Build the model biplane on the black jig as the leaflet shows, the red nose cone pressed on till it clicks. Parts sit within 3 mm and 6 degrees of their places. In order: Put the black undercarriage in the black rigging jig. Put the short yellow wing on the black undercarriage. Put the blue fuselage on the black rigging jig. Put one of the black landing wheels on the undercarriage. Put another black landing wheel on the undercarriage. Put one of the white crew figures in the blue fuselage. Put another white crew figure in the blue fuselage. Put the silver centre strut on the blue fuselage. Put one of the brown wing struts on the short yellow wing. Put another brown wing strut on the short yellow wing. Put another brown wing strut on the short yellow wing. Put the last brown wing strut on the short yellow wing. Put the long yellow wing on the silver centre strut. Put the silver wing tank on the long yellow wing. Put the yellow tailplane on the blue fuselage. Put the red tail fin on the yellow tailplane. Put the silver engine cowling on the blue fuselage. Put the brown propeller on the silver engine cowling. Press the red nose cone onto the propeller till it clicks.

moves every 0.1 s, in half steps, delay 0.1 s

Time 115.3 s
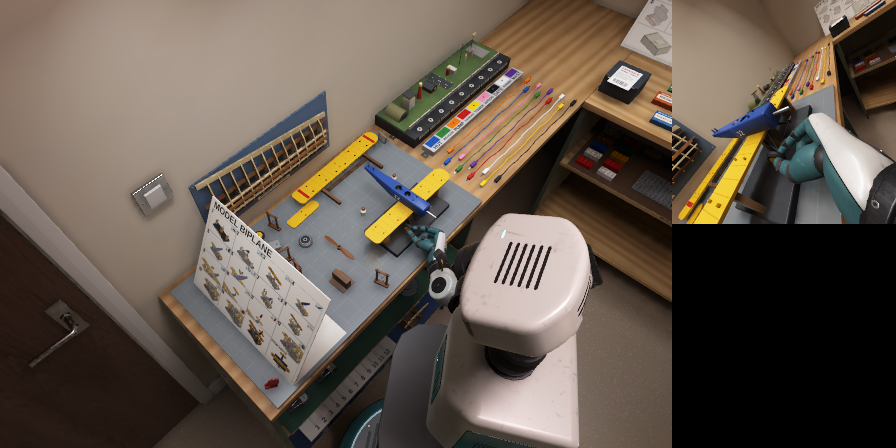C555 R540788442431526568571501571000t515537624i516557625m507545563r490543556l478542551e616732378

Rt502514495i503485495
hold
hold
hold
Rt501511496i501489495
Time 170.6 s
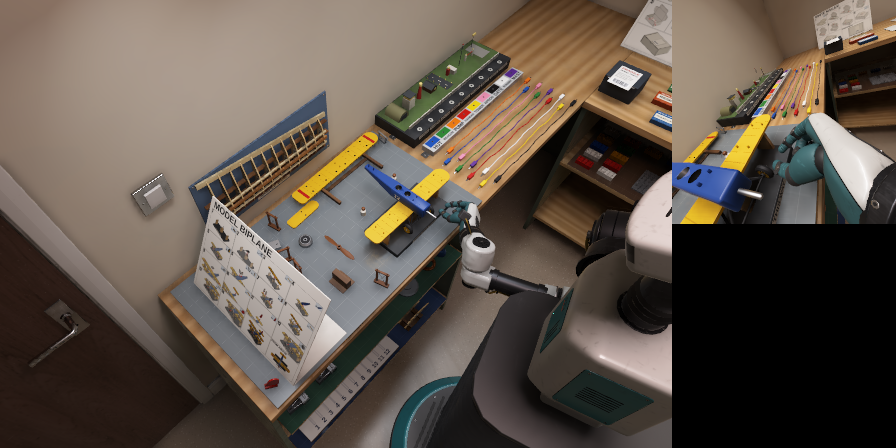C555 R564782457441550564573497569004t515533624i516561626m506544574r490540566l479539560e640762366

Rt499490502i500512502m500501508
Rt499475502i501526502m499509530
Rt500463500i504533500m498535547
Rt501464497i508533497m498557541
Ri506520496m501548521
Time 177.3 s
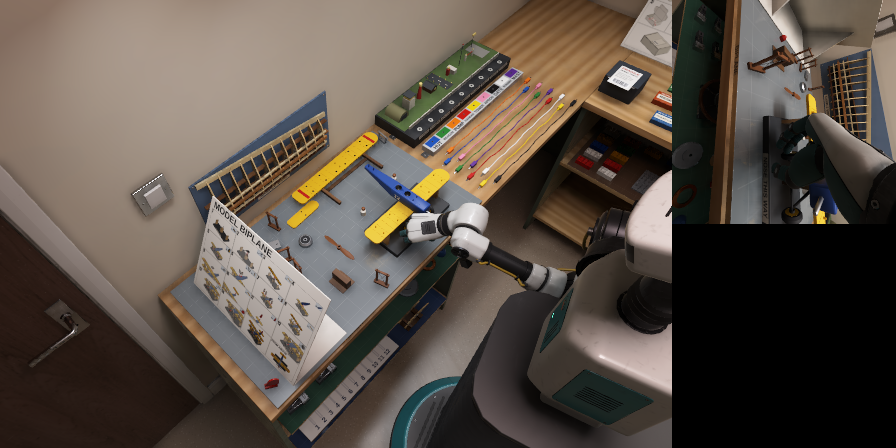C555 R542789439495587550400500491021t515529625i523565625m506565625r490540566l478539559e632763376

hold
hold
R500498498
hold
hold
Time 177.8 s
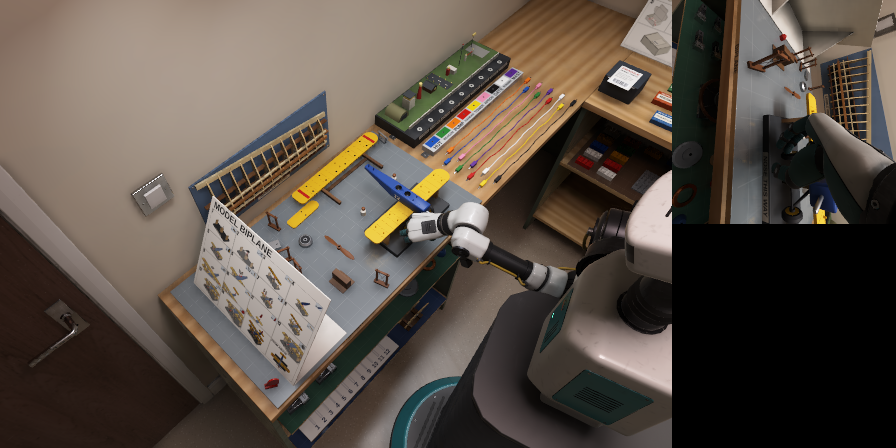C555 R542789439495587550400500490021t515529625i523565625m506565625r490540566l478539559e632763376

hold
R497492492
R493484485
R494474479
R496470480
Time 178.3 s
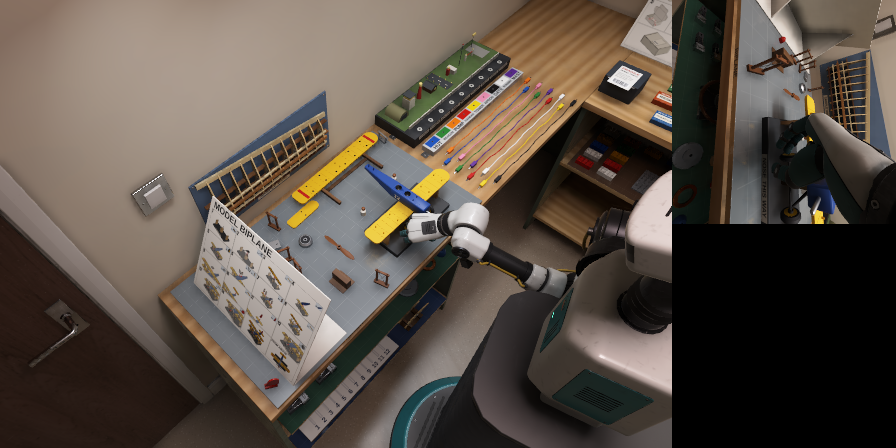C555 R542787437495587550400500490021t515529625i523565625m506565625r490540566l478539559e630763374

R497478486
hold
hold
hold
R498486502498502500500t500498500i500502500m500502500
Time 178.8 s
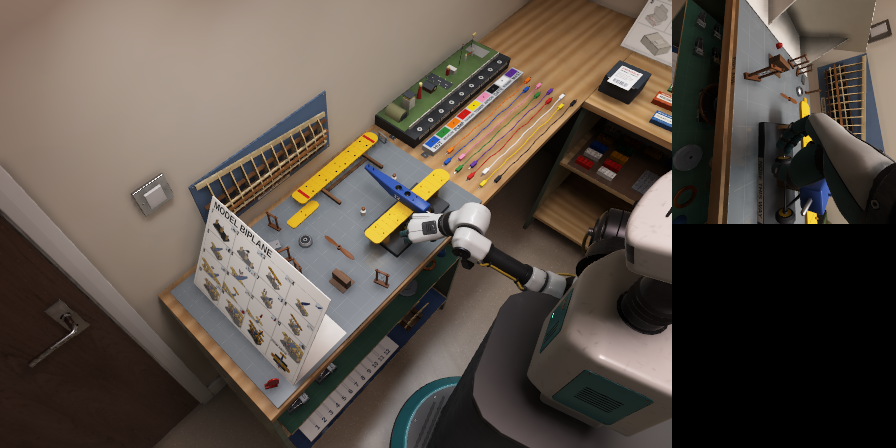C555 R542784436495587550400500491021t515529625i523565625m506565625r490540566l478539559e630763373

R499474508494504501500
R499456516488508502500
R500440524484512503500
R502422532478516504500
R503412536476518502500
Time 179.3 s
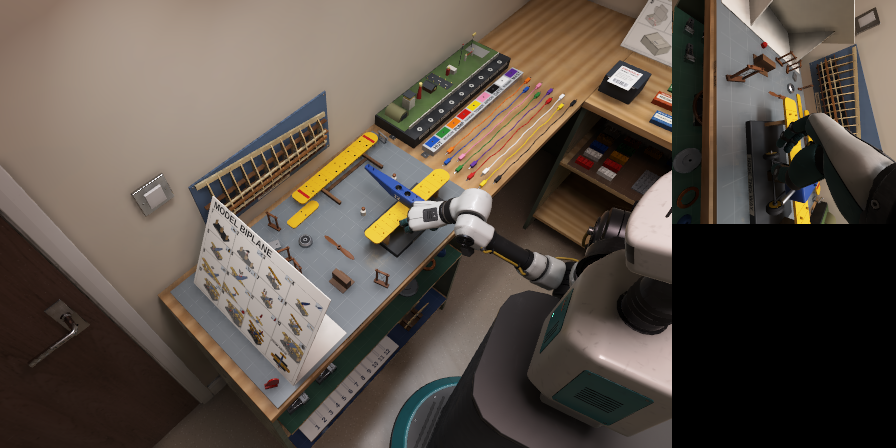C555 R542773440497591541400497498025t515527624i523567625m506567625r490540566l478539559e631760388

R502414534476518502500
R501426528480516502500
R502446520486512503500
R500460512490508502500
hold
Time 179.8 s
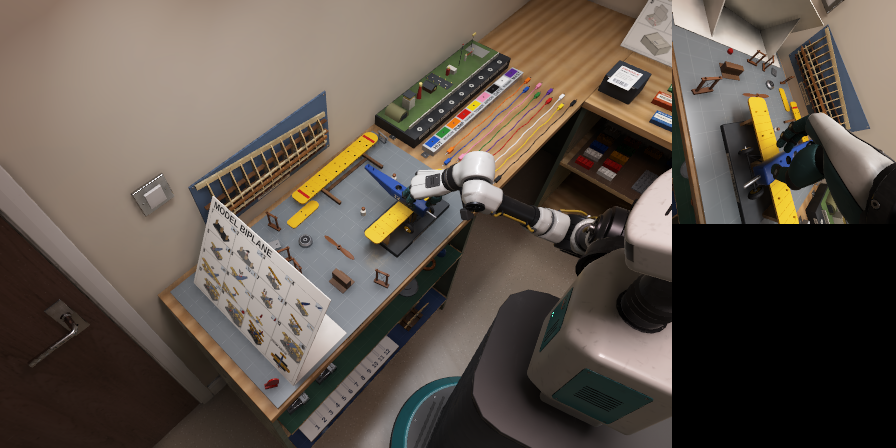C555 R543758446499596526401496511025t515527624i523567625m506567625r490540566l478539559e635748411

R498490500498502500500
hold
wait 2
B500499501
B499496503
B498491507
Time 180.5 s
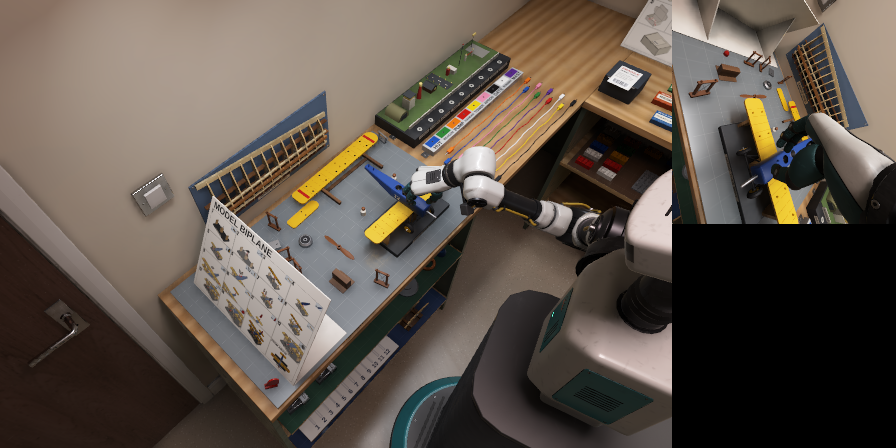C555 R543757446499597526401496511025t515527624i523567625m506567625r490540566l478539559e636746413

B496486511
B495481515
B494476519
B493472522
B493469525
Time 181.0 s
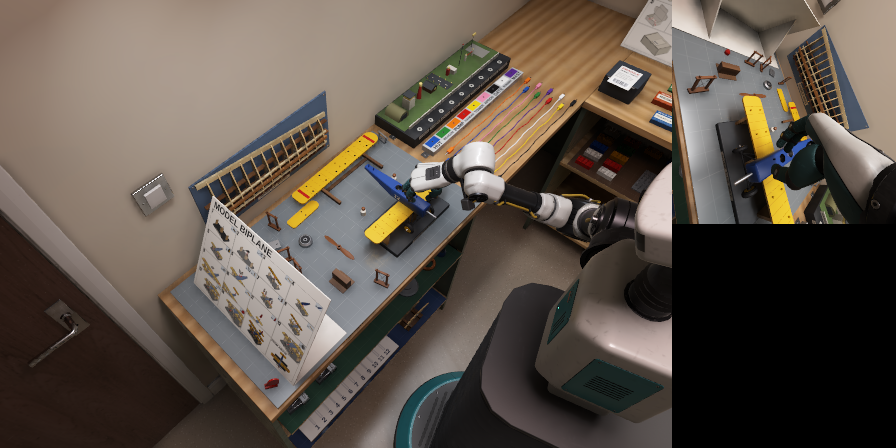C555 R543757451498597525400496506025t515527624i523567625m506567625r490540566l478539559e638746423

R497496496 B492466528
B491462531
B490459533
B490457535
B490456536
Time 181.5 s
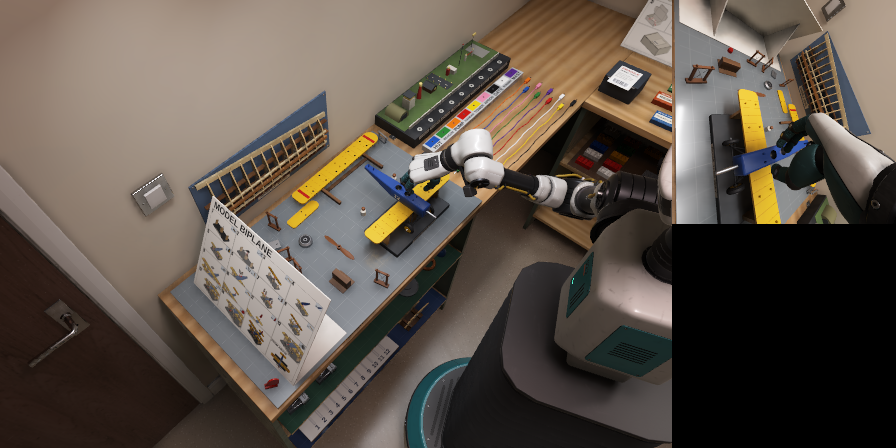C555 R542757459495597525400496495025t515527624i523567625m506567625r490540566l478539559e639746442

B490454537
B490453537
B489453537
B489454538
B490455537
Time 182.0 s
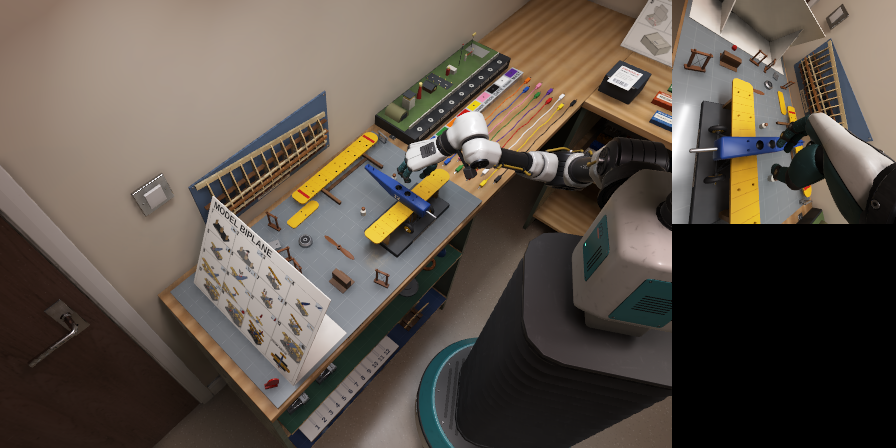C555 R540757469492597524402496482025t515527624i523567625m506567625r490540566l478539559e638747466

B490456535
B490458533
B491461532
B492463530
B492467527
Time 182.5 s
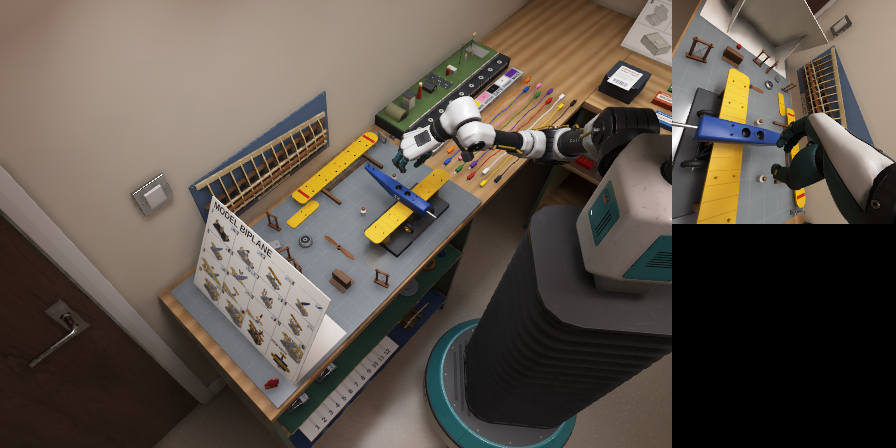C555 R537757479489597523405496470025t515527624i523567625m506567625r490540566l478539559e635747486

B493470524
B494474521
B495478517
B495483514
B497488510
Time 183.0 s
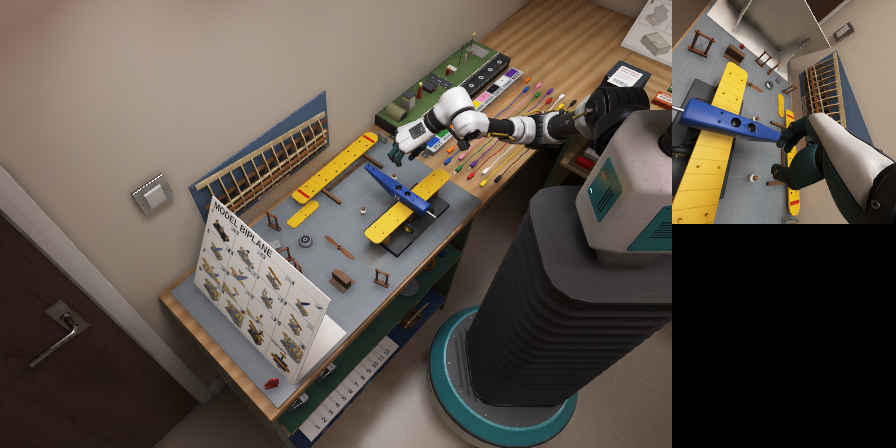C555 R535757484487597522407496463025t515527624i523567625m506567625r490540566l478539559e632747498

B498493506
hold
hold
hold
hold
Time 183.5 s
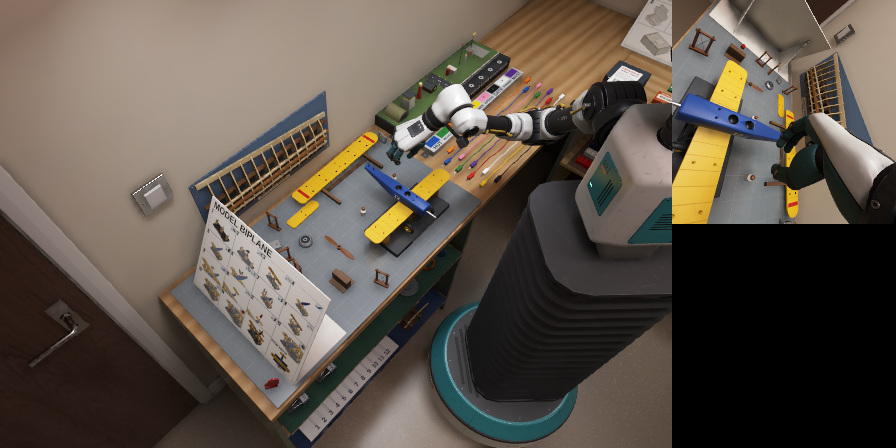C555 R534757485487597522408496461025t515527624i523567625m506567625r490540566l478539559e631747500

hold
hold
hold
hold
hold
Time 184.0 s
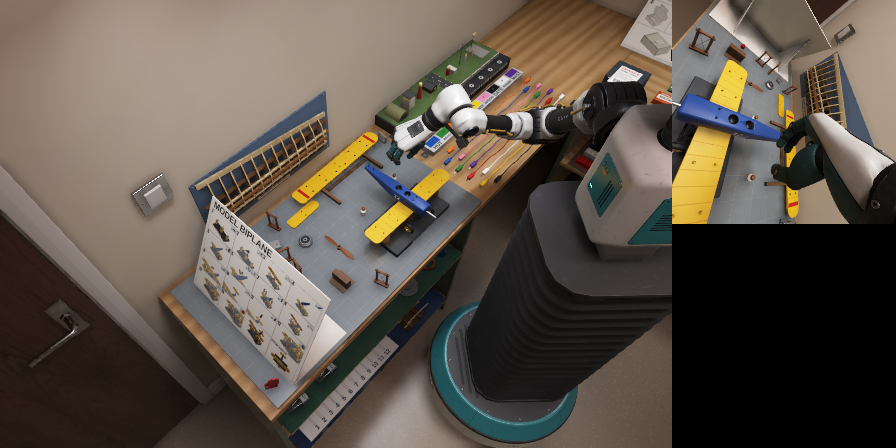C555 R534757485487597522408496461025t515527624i523567625m506567625r490540566l478539559e631747500

hold
hold
R500498498
hold
hold
R498506502498504498500
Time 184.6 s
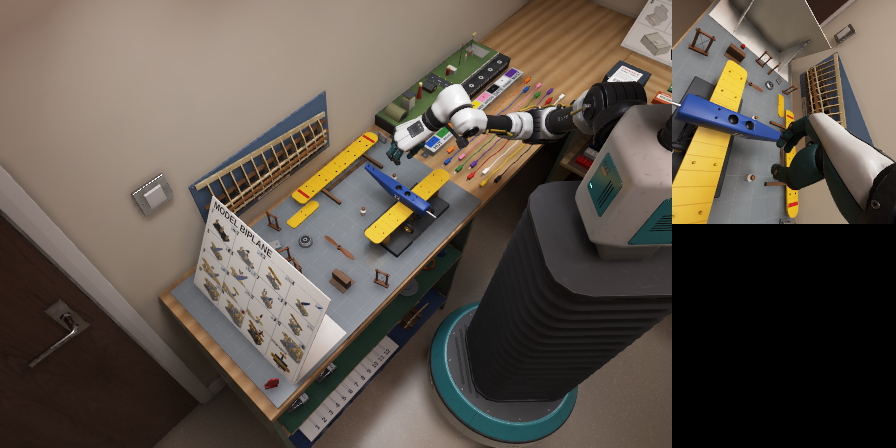C555 R534757485487597522408496461025t515527624i523567625m506567625r490540566l478539559e631747500

R498518511495508497500
R494536521489512496500
R491550530487516494500
R491566540482522493500
R490574545478526492500
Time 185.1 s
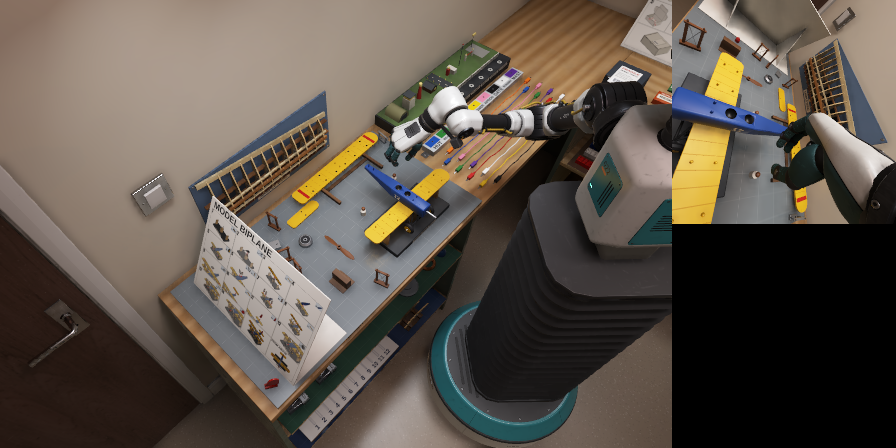C555 R533765490492598515405497470025t515527624i523567625m506567625r490540566l478539559e634745503

R490578545480526491500
R490572536482522493500
R493558526487516494500
R495540517491512498500
R497524507
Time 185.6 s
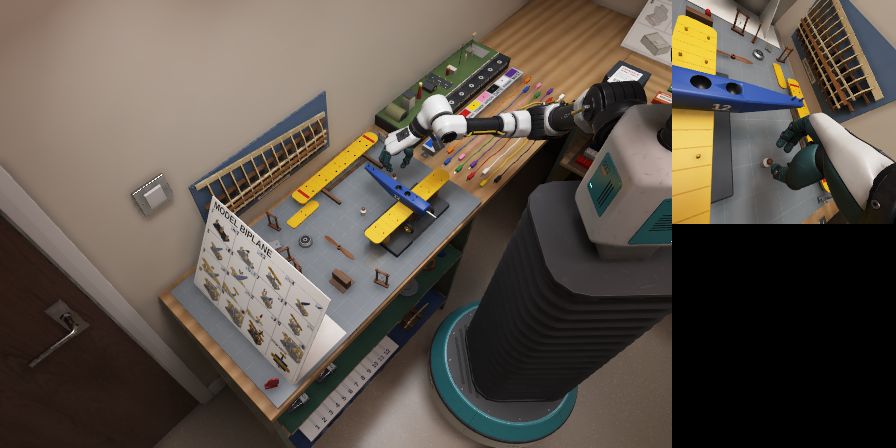C555 R531783499500600501401500488025t515527624i523567625m506567625r490540566l478539559e634746502

R500514500
hold
hold
hold
hold
hold
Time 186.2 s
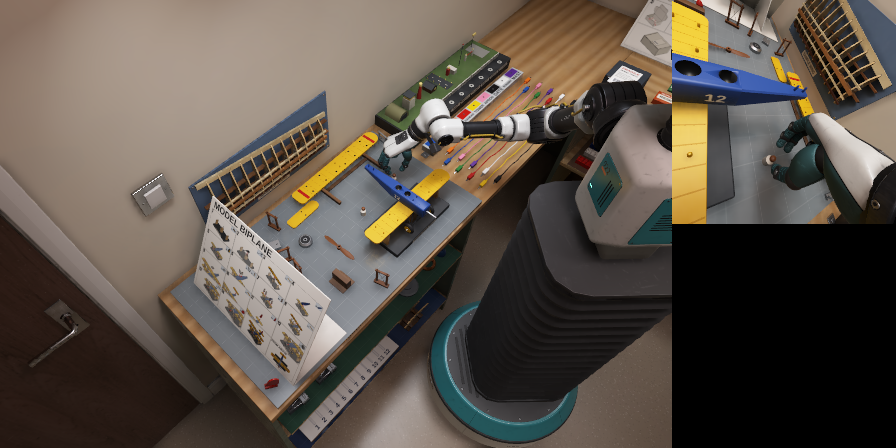C555 R531786499500600500401500490025t515527624i523567625m506567625r490540566l478539559e635747501

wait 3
R502506498
R502516498500500498500
R502526498
R500528498
R500526498
R500520498
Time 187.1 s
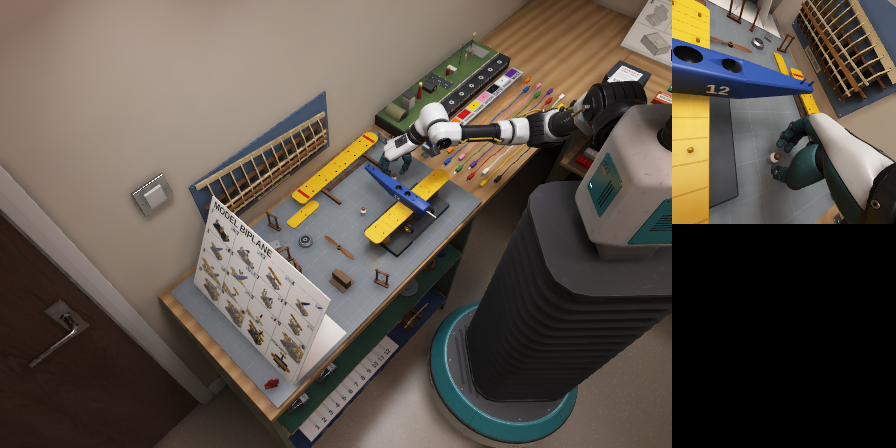C555 R531791499501600500401501490025t515527624i523567625m506567625r490540566l478539559e634749498

R500510498
hold
hold
hold
Rt500506500i500496500m500496500
hold
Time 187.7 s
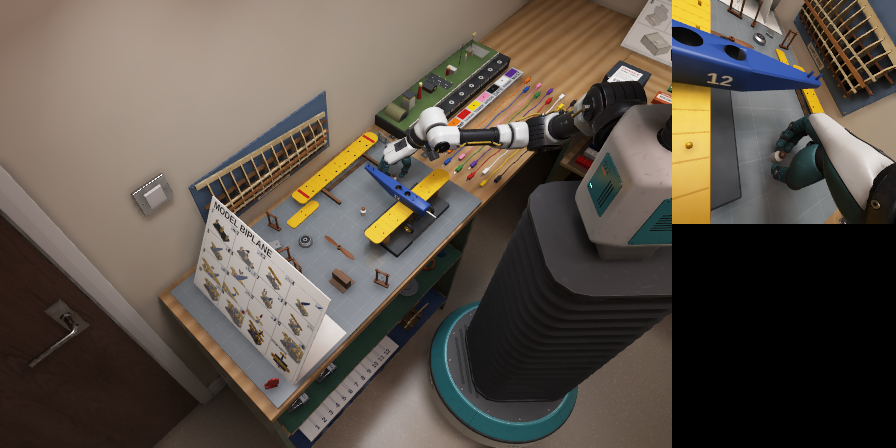C555 R531793499501600500401501490024t515528625i523566625m506566625r490540566l478539559e634750497

Ri500496500m500496500
Rt500505500i500496500m500496500
Rt500504500i500496500m500496500
Rt500504500i500496500m500496500
Rt500505500i500496500m500496500
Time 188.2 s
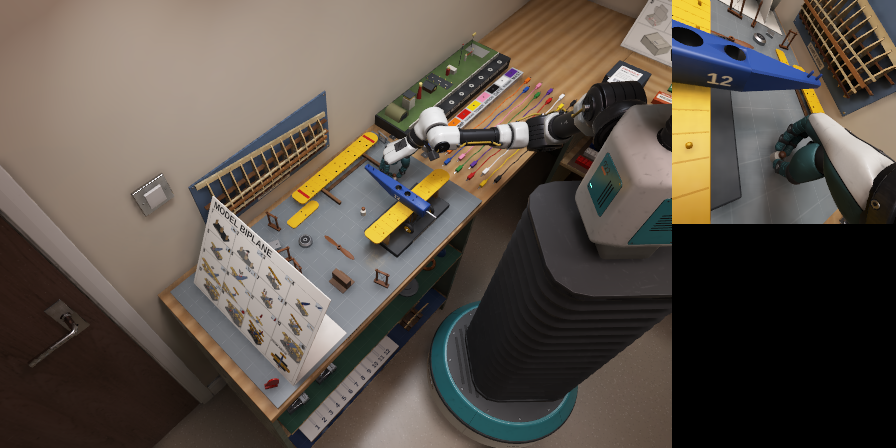C555 R531793499501600500401501490009t515536625i523560625m506560625r490540566l478539559e634750497

Rt500505500i500496500m500496500
Rt499500500i500496500m500501500
Rt500503499i500499500m500499499
R502498498t500507497i500498499m500497498r500501499l500500499
Rt501509497r500500497l501500497
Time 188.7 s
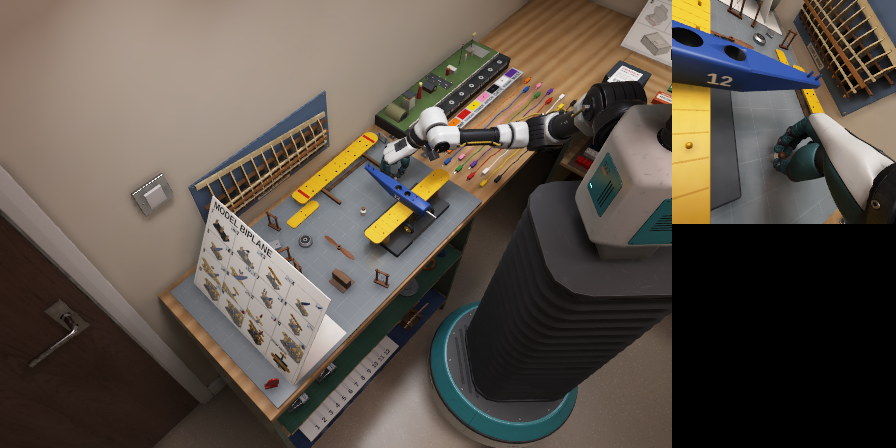C555 R531793499501600500401501490005t515538625i524557626m506559625r490540566l478539559e634750497

Rt501507498i499498499m500496499
Ri499497499r500500497
Rr500500497l500500498
Rl500500498
hold
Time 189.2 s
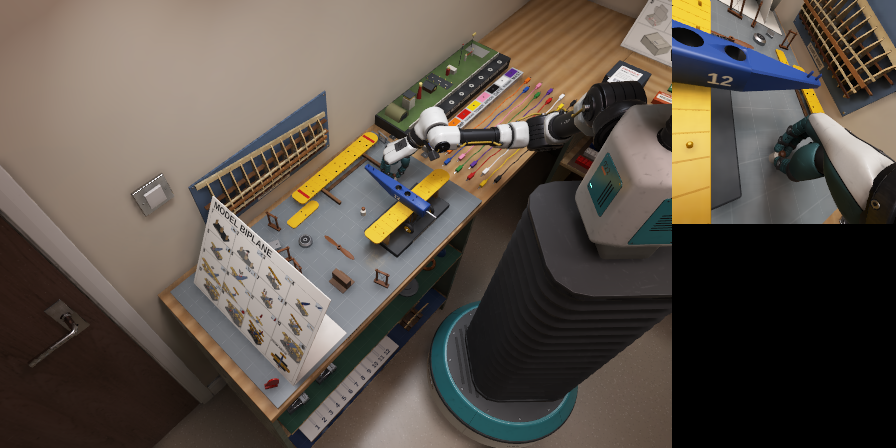C555 R531793499501600500401501490004t515539624i524558625m506559626r491540561l479539555e635750497

Rr499501498l500501498
R500496498
R500490498
R499478496
R499466494
R498448490500498502500m500495498r500501499l500501500
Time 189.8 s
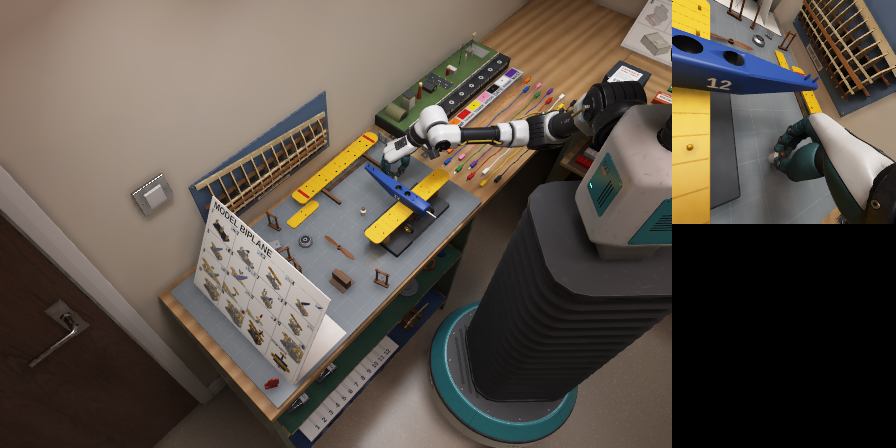C555 R531790499501600500401501490004t515539624i524558625m506559626r490541559l478540553e635749498

R497432484502496502500
R497414474502494502500
R495402464502494502500
R493398452503492504500
R493402442503490506500
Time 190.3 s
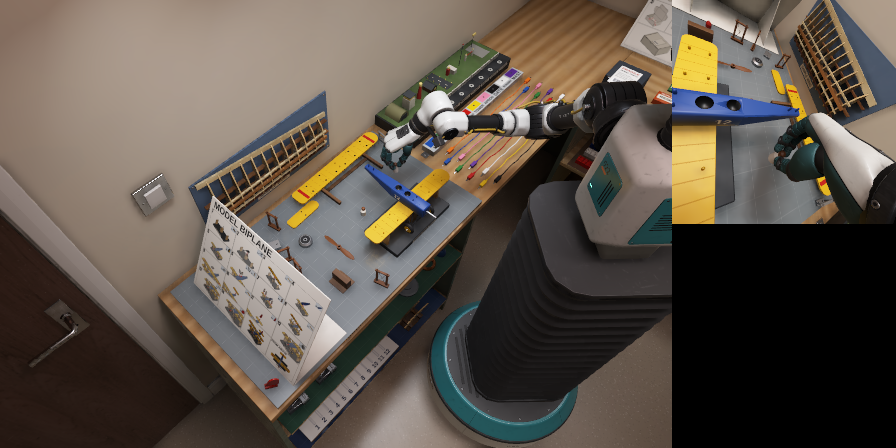C555 R530770493498600502401499485004t515539624i524558625m507559626r490541559l478541553e632744503

R497422429505488507500
R501440418506488509500
R502468414506488511500
R506488422506490511500
R506506436506492509500
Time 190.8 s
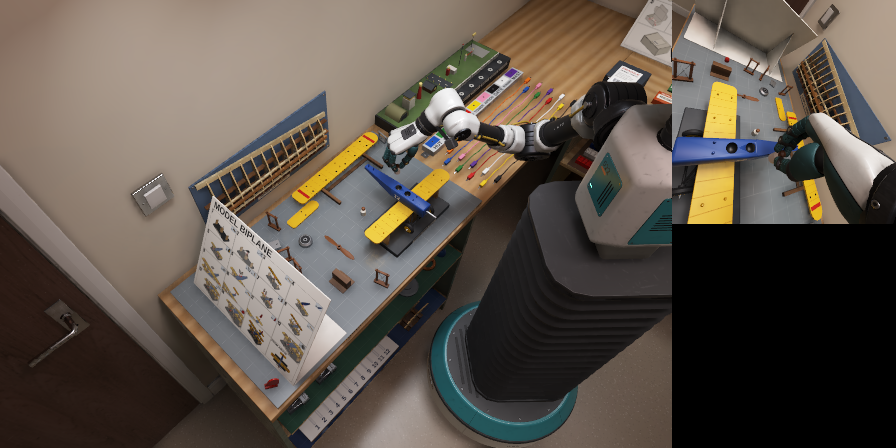C555 R530758475490599506403491476004t515539624i524558625m507559626r490541559l478541553e625756485

R508510454505494507500
R505512475503496504500
R502510489
hold
R500502498t501505499m499495497
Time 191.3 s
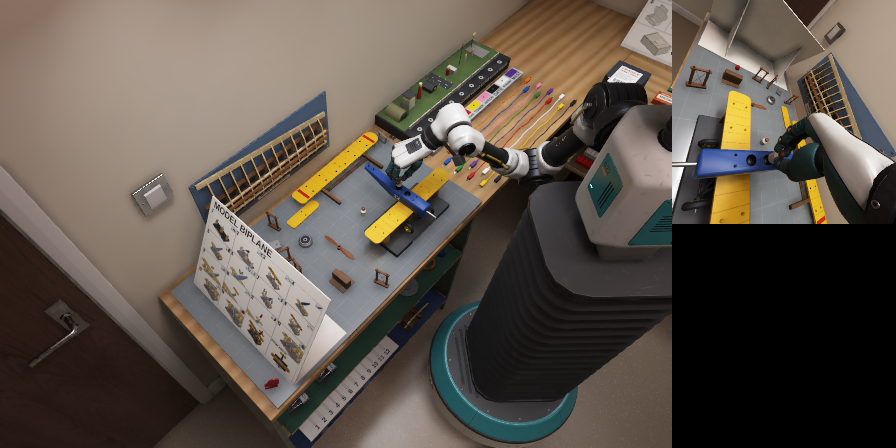C555 R531761469486599508404489473004t515539624i524558625m507559626r490541559l478541553e626760473

hold
hold
hold
R500500498495500497500m500498499
R500502498493500493500
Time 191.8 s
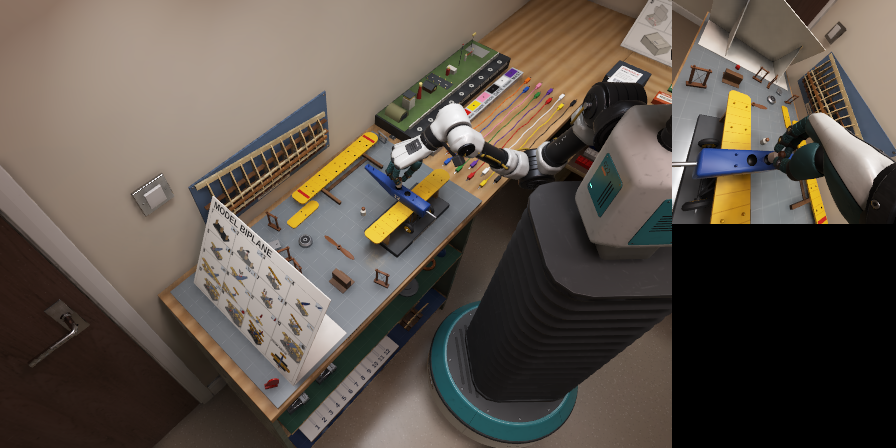C555 R531761469487599507404489473004t516538625i524558625m506557624r490541559l478541553e626760474

R500506498493500493500
R500510498
R500510498
R501508496
R501504496
